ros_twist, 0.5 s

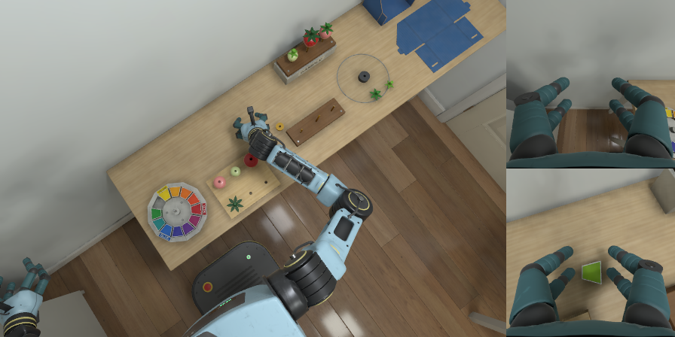R 534 -409 59, 58 -20 -79, -33 -95 0, 47, tips 19 -32 131, 19 32 131, -19 32 131, -19 -32 131. L 470 328 323, 82 0 -58, 0 -100 0, 58, tips 19 37 131, 19 -37 131, -19 -37 131, -19 37 131. Base. Camera 219 -184 1213, 15 -12 -98, -58 -81 1

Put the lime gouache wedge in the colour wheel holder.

right_twist: {linear: {x: 0.000, y: 0.000, z: -0.028}, angular: {x: 0.00, y: 0.00, z: 0.00}}
right_gripper: {position: 0.047}
right_thumb: {thumb_x: 0.000, thumb_y: 0.000, thumb_z: 0.000}
right_index: {index_x: 0.000, index_y: 0.000, index_z: 0.000}
right_middle: {middle_x: 0.000, middle_y: 0.000, middle_z: 0.000}
right_ring: {ring_x: 0.000, ring_y: 0.000, ring_z: 0.000}
left_twist: {linear: {x: 0.000, y: 0.000, z: 0.000}, angular: {x: 0.00, y: 0.00, z: 0.00}}
left_gripper: {position: 0.058}
left_thumb: {thumb_x: 0.000, thumb_y: 0.000, thumb_z: 0.000}
left_index: {index_x: 0.000, index_y: 0.000, index_z: 0.000}
left_middle: {middle_x: 0.000, middle_y: 0.000, middle_z: 0.000}
left_ring: {ring_x: 0.000, ring_y: 0.000, ring_z: 0.000}
cmd_vel: {linear: {x: 0.000, y: 0.000}, angular: {z: 0.000}}
